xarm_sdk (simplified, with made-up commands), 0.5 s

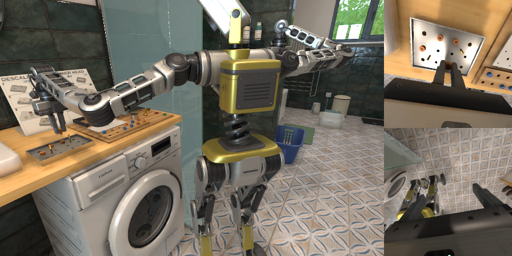R 241 -329 1130, 0 0 -100, 0 -100 0, 110. L 140 673 974, 1 -1 -100, 65 -76 1, 14. Base. Camera -689 356 1257, 90 -23 -37, -25 -97 -2
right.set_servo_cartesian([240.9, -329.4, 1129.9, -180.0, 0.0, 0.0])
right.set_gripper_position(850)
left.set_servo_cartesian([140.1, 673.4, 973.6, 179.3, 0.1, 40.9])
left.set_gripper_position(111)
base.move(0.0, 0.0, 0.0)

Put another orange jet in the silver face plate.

right.set_servo_cartesian([240.7, -329.3, 1130.1, -180.0, 0.0, 0.0])
left.set_servo_cartesian([123.1, 700.2, 940.3, 180.0, -0.1, 40.8])
left.set_gripper_position(3)
